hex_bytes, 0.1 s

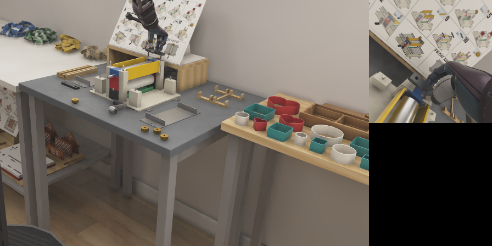R -83 428 1670, 0 100 -1, 61 1 79, 15, tips 13 25 104, 19 52 105, 6 52 105, -8 34 48, -18 34 44. Base. Camera 1415, 3 40 91, 100 -8 0

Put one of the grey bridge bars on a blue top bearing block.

7FB7FC8077F87FC7F2FEC800800800800800800800800800800800800800800800800800800
